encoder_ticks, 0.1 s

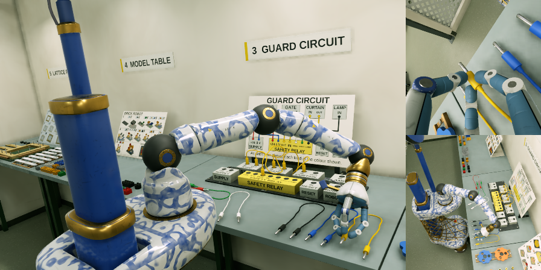R joints 27 78 -35 54 -1 87 -50, 327 -418 786, -75 -4 -66, 66 4 -75, 13, tips 0 -18 146, 12 4 147, -13 3 146. Torso joints 499. Base. Camera -553 -697 1322, 73 64 -24, 63 -77 -12
2355,2938,1651,2659,2038,3039,1485,13,0,-18,146,12,4,147,-13,3,146,499,0,0,2048

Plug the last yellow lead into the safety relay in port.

2341,2843,1654,2767,2062,3011,1499,0,0,-17,146,5,2,144,-7,2,144,499,0,0,2048
